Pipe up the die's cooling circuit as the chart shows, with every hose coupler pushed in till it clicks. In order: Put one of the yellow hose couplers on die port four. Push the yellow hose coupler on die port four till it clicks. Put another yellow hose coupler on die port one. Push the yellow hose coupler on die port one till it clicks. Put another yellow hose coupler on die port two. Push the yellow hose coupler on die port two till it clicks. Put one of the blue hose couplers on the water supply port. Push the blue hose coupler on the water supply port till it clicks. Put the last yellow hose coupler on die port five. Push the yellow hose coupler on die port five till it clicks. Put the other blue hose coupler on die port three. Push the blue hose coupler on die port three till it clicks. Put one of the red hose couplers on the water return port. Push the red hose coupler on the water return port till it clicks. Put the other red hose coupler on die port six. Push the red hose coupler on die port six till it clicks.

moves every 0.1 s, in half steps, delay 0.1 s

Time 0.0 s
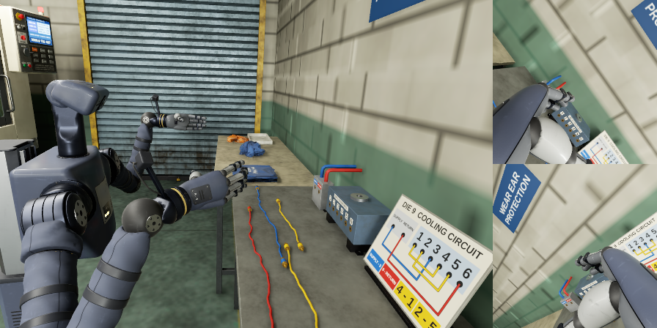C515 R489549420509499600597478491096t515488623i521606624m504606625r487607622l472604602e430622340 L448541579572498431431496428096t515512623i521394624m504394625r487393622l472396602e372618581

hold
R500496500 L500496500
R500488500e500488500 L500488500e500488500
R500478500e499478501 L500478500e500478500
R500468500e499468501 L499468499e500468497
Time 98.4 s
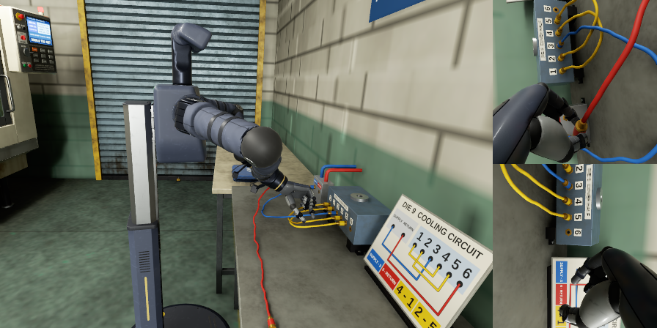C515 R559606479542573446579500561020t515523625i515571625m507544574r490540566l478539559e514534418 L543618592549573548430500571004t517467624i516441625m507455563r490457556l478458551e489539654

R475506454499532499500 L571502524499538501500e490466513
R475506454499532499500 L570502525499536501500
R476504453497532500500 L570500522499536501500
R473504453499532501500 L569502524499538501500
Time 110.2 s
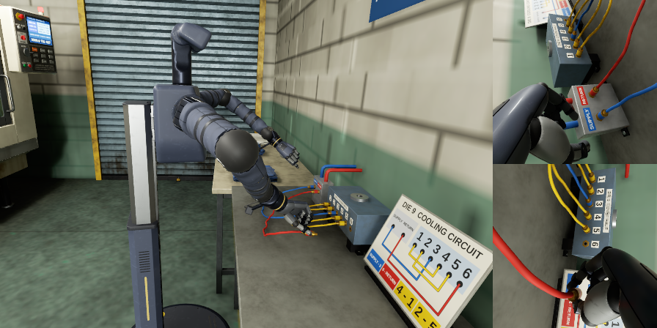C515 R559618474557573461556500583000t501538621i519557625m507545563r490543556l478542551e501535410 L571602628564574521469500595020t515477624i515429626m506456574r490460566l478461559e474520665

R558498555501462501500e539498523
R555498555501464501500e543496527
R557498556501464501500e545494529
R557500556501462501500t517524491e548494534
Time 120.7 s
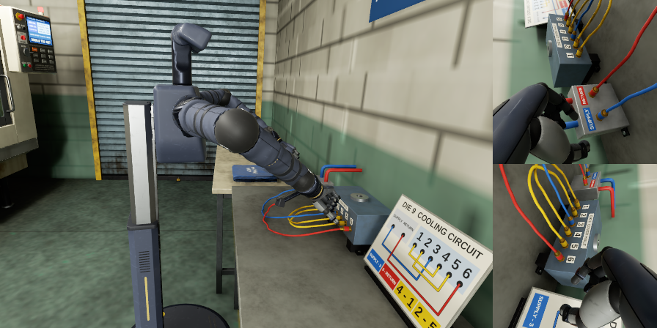C515 R580604476566574488518500598019t515523624i515571626m506544574r490541566l478540559e500524409 L571602628564574521469500595020t515477624i515429626m506456574r490460566l478461559e474520665

done
